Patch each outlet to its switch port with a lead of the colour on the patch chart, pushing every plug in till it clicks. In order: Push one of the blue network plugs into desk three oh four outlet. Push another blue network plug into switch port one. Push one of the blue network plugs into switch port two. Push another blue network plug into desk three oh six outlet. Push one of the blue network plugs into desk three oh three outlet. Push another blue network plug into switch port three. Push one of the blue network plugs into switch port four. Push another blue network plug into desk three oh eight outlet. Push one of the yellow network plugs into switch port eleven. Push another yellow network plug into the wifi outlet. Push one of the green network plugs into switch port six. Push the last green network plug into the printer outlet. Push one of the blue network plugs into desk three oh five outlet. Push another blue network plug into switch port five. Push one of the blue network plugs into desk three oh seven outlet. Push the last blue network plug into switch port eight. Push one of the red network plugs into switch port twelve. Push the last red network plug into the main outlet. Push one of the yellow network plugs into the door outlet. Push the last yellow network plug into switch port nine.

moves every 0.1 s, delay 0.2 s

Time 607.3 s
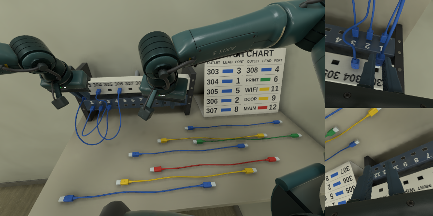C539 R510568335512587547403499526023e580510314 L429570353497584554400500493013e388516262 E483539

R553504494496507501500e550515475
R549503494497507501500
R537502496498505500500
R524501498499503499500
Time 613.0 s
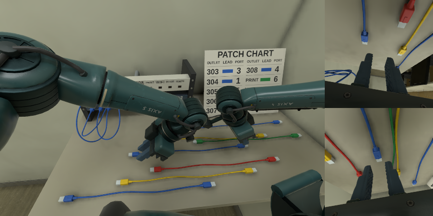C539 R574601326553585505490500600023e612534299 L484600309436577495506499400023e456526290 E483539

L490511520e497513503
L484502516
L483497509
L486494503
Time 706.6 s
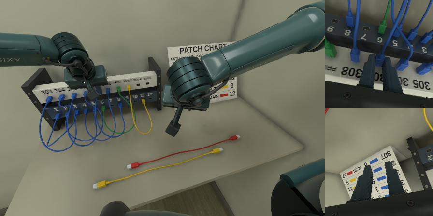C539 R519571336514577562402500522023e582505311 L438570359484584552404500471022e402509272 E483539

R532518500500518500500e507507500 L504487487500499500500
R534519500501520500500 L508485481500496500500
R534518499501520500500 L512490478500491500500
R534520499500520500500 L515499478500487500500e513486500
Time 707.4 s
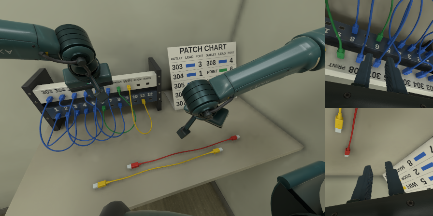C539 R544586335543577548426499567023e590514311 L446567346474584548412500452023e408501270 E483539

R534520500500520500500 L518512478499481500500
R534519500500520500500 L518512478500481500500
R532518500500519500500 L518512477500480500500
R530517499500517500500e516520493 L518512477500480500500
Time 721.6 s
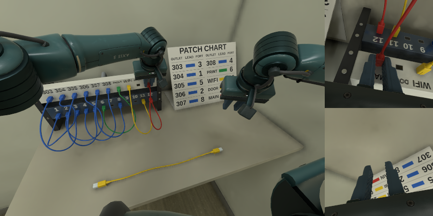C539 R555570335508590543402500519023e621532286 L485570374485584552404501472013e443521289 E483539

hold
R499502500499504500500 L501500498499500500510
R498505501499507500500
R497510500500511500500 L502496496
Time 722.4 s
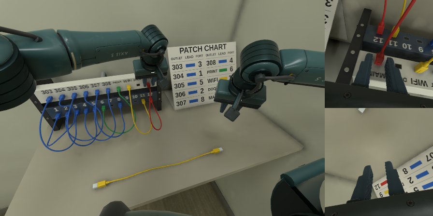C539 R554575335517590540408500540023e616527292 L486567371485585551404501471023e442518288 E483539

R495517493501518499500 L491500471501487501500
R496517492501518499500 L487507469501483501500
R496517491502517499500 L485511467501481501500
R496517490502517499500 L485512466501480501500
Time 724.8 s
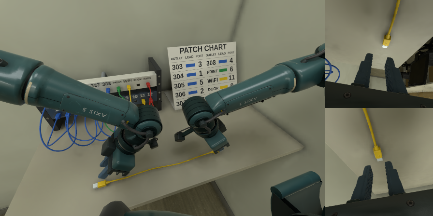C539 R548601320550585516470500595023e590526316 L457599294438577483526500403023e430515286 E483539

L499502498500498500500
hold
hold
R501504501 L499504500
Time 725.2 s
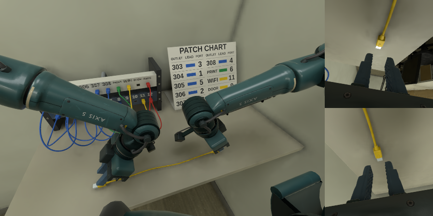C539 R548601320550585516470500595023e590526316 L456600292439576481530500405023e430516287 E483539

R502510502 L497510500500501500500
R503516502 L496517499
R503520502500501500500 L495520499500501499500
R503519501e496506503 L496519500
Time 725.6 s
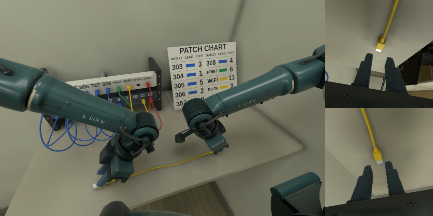C539 R549605321550585516470500595023e590528316 L455604292438576481529500404023e430518287 E483539

R501514501 L498515500
R500508501 L500509500
R500504500 L501504500
hold
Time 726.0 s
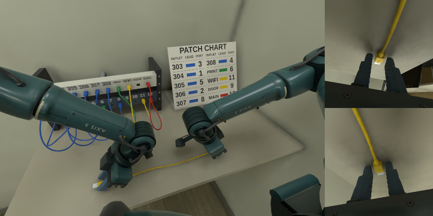C539 R550611321551585516471500596023e589530317 L454610292439577481529500404023e430522289 E483539

R500501500
R500501500499500500484 L500500500500501500484
hold
hold
hold
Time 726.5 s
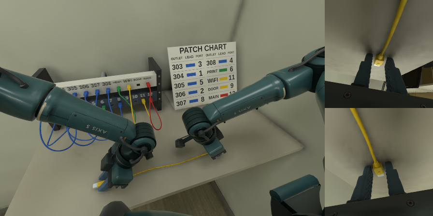C539 R550611322551585515471500596017e589530317 L454611292439577482528500404019e430522289 E483539

R501501499500500500500
R501497499 L500496500
R500492500500499500500 L500490501
R498483503500497500500 L501483504500503500500
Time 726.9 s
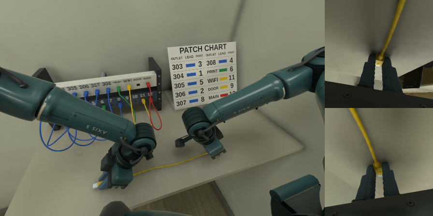C539 R550611321551585515471500596013e589530317 L454610292439577482528500404013e430522289 E483539

R496477506500493500500 L503478509500507500500
R493475512500488500500 L506476515500512500500
R490476516500484500500 L508476520500516500500
R488477518500482500500 L509477523500518501500
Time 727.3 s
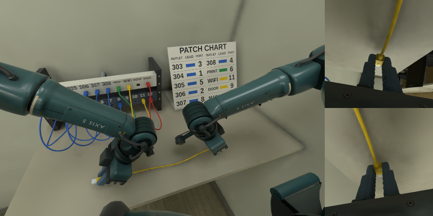C539 R549603323549585519464500593013e590526315 L455603295438577486521500402013e430517287 E483539

R487477518500480500500 L510477524500519501500
R487477519500480500500 L510477524500520500500e507483494
R488478519500480500500 L509477525500520500500
R488478519501481500500 L509478525501520500500
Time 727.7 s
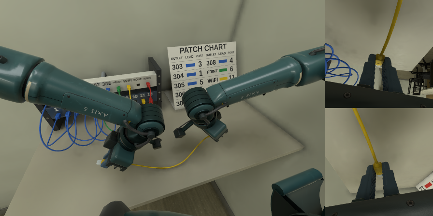C539 R544594330542585531441500580013e591521314 L459593304436577503495500400013e433511285 E483539

R488478519501481500500 L509478524501520500500
R488477519500480500500 L509477524500520500500
R487477518500480500500 L509477524500519499500
R487479519500480500500e507491492 L510479525500519499500
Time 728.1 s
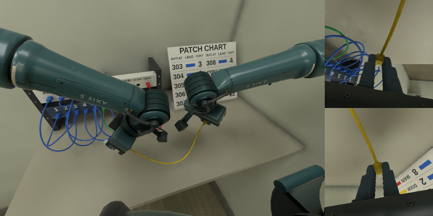C539 R538584338532585542421500561013e594518311 L463584314439576522466500406013e433505282 E483539

R487481520500480500500 L510482526500520500500
R486484521500481500500 L511485528500520500500
R485487522500481500500 L511487530500520500500
R485489523500480500500 L511488531500519500500
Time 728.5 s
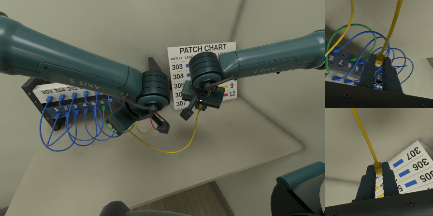C539 R533576346518585549407500536013e596516308 L467575325448577538441500419013e431502280 E483539

R485489523500480500500 L511489531501520500500
R485489523500480501500 L512490531501520499500
R484489523500480501500 L512490530500520499500
R485489524500480500500 L512490530500519500500
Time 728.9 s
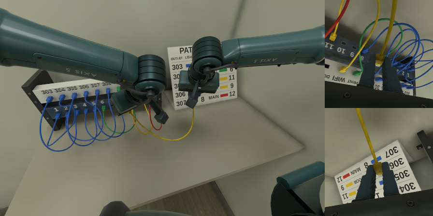C539 R527571356504585552400500508013e597516308 L472570337461576551421500439013e429503280 E483539

R485489523500481500500 L512491530500519500500
R488492519500484500500 L509500526500516500500
R490493514500488500500 L506510522500513499500
R494496508500493500500 L503525515501508499500
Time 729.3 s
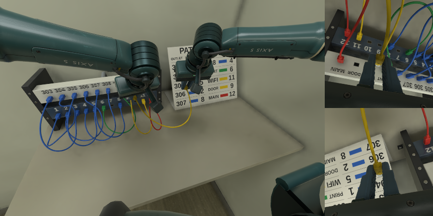C539 R521566365489585551402499480013e596517309 L476566350476577560407500462013e427505281 E483539

R497498503500497500500 L499535510
L494538505
R500500500 L487532503
L479523501e489507500
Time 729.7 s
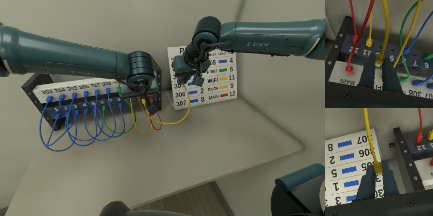C539 R518565368484585549404499471013e595517310 L477577356482576562404501471013e426513284 E483539

L475515501
L477512504
L482512508
L490511510
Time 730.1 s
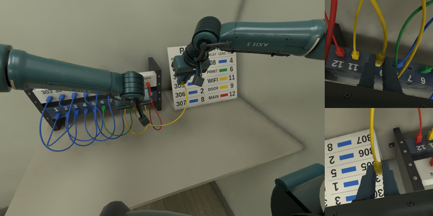C539 R518565368484585549404499472013e595518310 L469586357482576562404501471013e420515284 E483539

L495508508
L499504504
hold
L500500501
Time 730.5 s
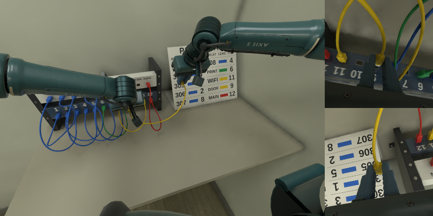C539 R518565368484585549404499472013e595518310 L465590360482576562404501471013e420518285 E483539

hold
hold
L499500505500501501500
L497500510500502501500
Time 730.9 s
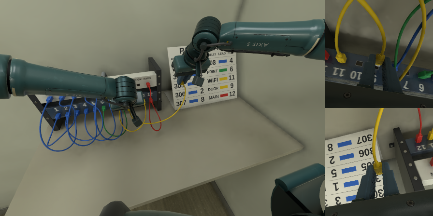C539 R518565368484585549404499472013e595518310 L465590361482576562404501471013e420518285 E483539

L497500510
L497499508
L498499507
L498500508
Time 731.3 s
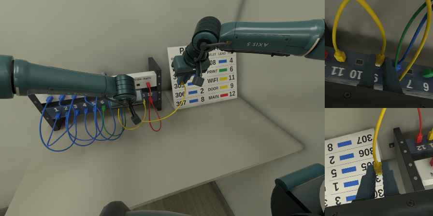C539 R518565368484585549404499472013e595518310 L464590364482576563404500473013e420519285 E483539

L498501509
L497501511500500500500
L496501513
L496501515
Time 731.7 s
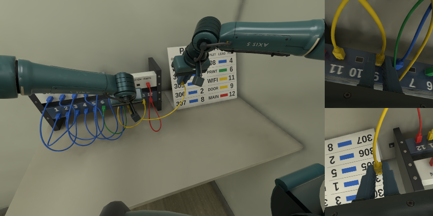C539 R518565369484585550404499472013e595518310 L463590367482577562404500472013e421520286 E483539

L496501513
hold
L499501505
L500501500
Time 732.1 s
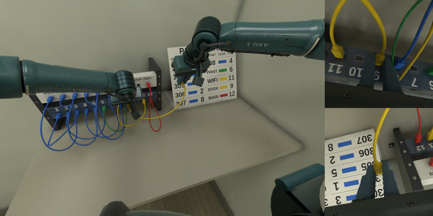C539 R518565369484585550404499472013e595518311 L463590368482577561404500472013e422521287 E483539

L501501498
hold
hold
L501500499499500500510
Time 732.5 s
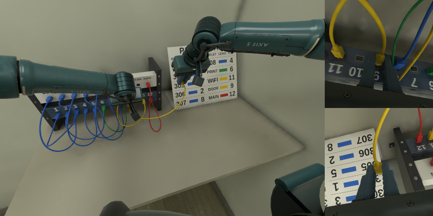C539 R518565368484586549404499472013e595518310 L463590367482576563404500472013e421521286 E483539

hold
hold
hold
L499500500
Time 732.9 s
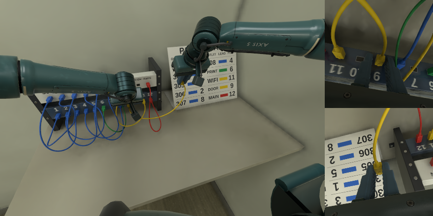C539 R518565368484585549404499472013e595518310 L463590367482576562404500472023e421521286 E483539

L500496497
R499500500 L502491492
R493500498 L504482485
R484501496e488493505 L505474479
R470502493e477490510 L505465475
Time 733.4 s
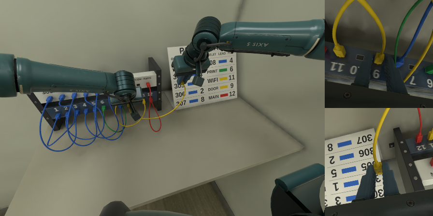C539 R518565368484585549404499472013e594517310 L464588365482576562404500472023e420517284 E483539

R458503490e467489514 L503460472
R450504488e459490516 L497461470
R448505488e456492515 L489465469500499500506
R448505489e455494513 L476477469
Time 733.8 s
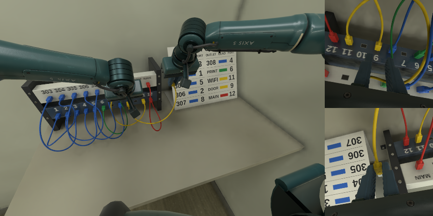C539 R504566365485586549404499472013e581513315 L465573354482576562404500473023e415507278 E483539

R451505491e456496510 L464488469500499500508
R460507498501499500500 L456496468
R471508506 L454499468499500500505
R484508510 L454500468499500500500e459502460
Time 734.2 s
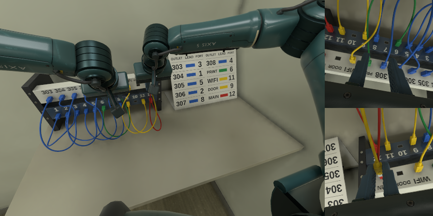C539 R484568361485586549404499472013e563511320 L454565341482576563404500472034e401502266 E483539

R493505510 L453500469499499500505e461505456
R499503506 L453500468e463510453
L453501468499499500505e464515450
L453500468e467520447
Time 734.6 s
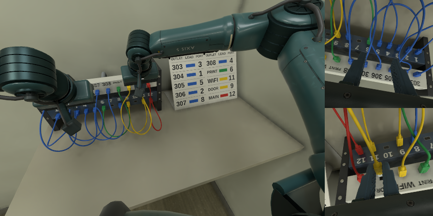C539 R477571365484585550404499471013e558513321 L435564328482576562404500471044e385504247 E483539

L453500468500500500505e471525444
L453500469e474533442
L454500469500499500504e478544444
L455500470
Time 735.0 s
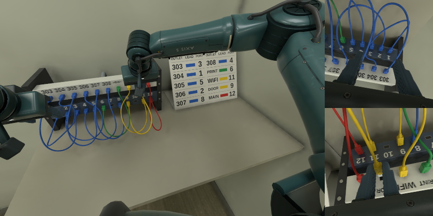C539 R478571365484585550404499471013e559513321 L415564314482576562404501471054e372515224 E483539

L458500472
L467499479
L479500486
L489500494
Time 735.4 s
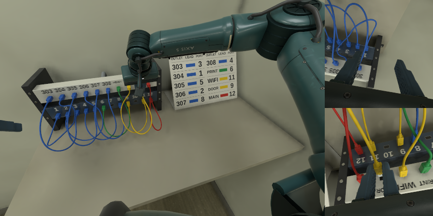C539 R478571365484585550404499471013e559513321 L397564302481576562404501471058e368533204 E483539

hold
hold
hold
R498500504
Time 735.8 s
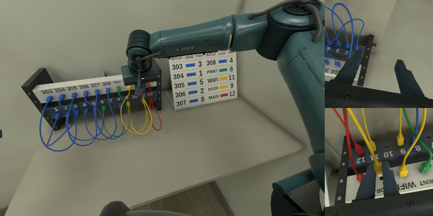C539 R478571365484585550404499471013e558513321 L393564300481576562405500470058e368536201 E483539

R496499507
R496499508 L500500500
R497500507
R498500507
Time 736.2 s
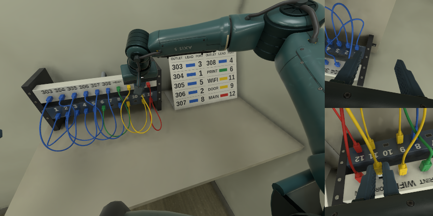C539 R476571367484585550404499471013e557514321 L393564300481576562405500470058e368535201 E483539

R498500508
R497501510
R497501511
R496501512
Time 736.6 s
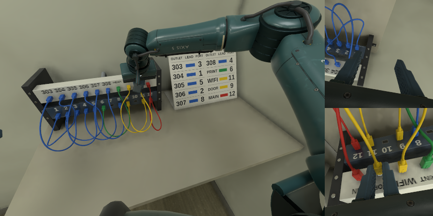C539 R476571370484586549404499471013e555515322 L393564300481576562405500470058e368535201 E483539

R496501514
R496501513
R497501510
R499501505
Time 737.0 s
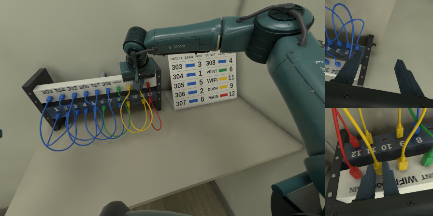C539 R475571372485586548404500471013e553516323 L393564300481576562405500470058e367536202 E483539

R501501500
R501501498
hold
hold
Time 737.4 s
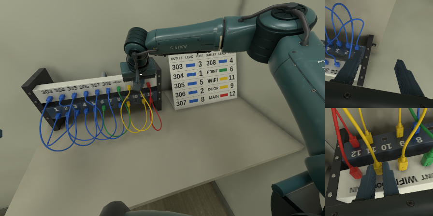C539 R476571371484585550404499471013e556515322 L393564300481576562405500470058e368535201 E483539

R500500499499500500510
hold
hold
hold
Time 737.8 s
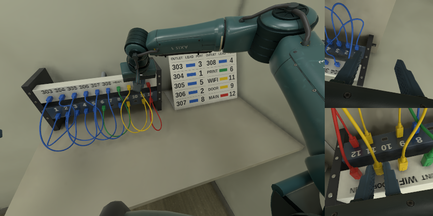C539 R475571371484585549404499471023e555515322 L393564300481576562405500470058e368535201 E483539

R500499499
R501496496
R503492493
R508486487
R515483482500500500507
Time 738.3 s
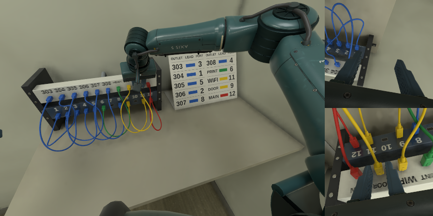C539 R476570370484585549404499471023e556514321 L393564300481576562405500470058e368535201 E483539

R526486479
R537492477500500500510
R545497477e545495487
R549500478499500499507
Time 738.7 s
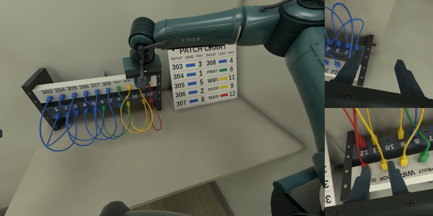C539 R484564362484585550404499471034e568510319 L393564300481576562405500470058e368535201 E483539

R550501477499500499500
R550501477499500499507
R550501477
R550501478500500500506
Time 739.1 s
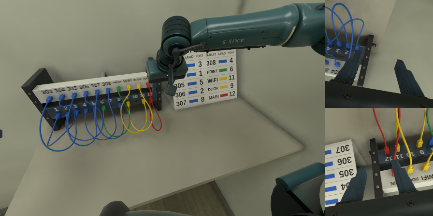C539 R504563352484585550404499471048e589512311 L393564300481576562405500470058e368536201 E483539

R549502479
R545501480499500499500
R534501484
R522501490
